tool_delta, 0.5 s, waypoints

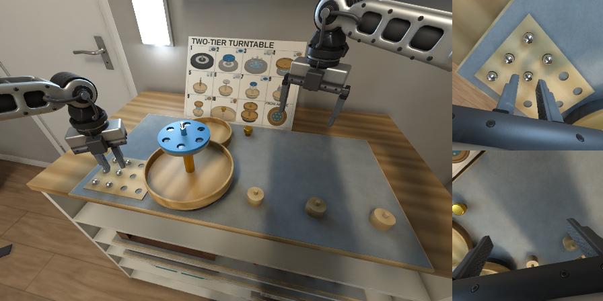R 198 250 424, 0 100 0, 83 0 -55, 110. L -299 372 365, 0 100 0, 94 0 34, 27. Base. Camera 422, 0 66 75, 100 0 0

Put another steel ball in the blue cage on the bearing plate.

R499500500500500500500 L499502524 B500500500
